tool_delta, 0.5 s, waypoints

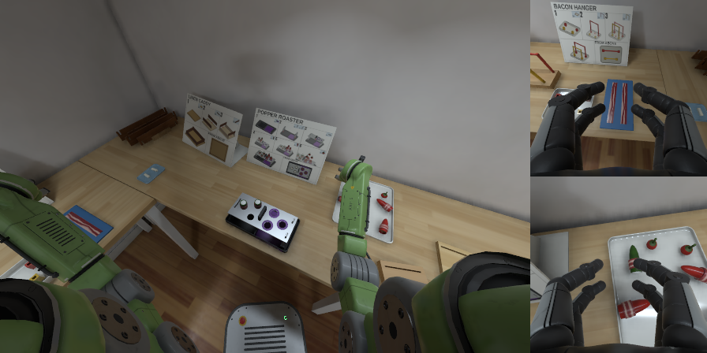R 394 635 526, 35 77 54, 84 0 -55, 42, tips 19 -29 147, 18 29 147, -18 28 146, -18 -28 147. L -699 427 268, -76 58 31, 38 0 93, 40, tips 18 28 147, 18 -28 147, -18 -28 147, -18 28 147. Base. Camera 741, 0 76 65, 100 0 0

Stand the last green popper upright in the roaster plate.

R518544552505500494501t500500500i500500500m500500500r500500500 L500500499500500500501t500501500i500500500m500500500r500500500 B500500500
